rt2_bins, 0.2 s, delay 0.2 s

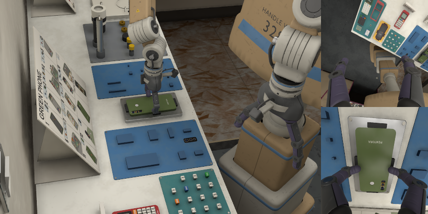R 196 -390 23, 0 -1 -100, 48 87 -1, 61, tips 0 -39 134, 0 38 134. L 386 137 416, 0 0 -100, 0 -100 0, 126, tips 0 75 146, 0 -74 147. Base. Camera 1002 404 1096, -53 -49 -69, -72 69 6

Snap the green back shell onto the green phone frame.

0 128 128 132 128 128 128 98 128 127 129 128 130 130 128 128 128 128 128 128 0 128 128 128 128 128 128 128 128 128
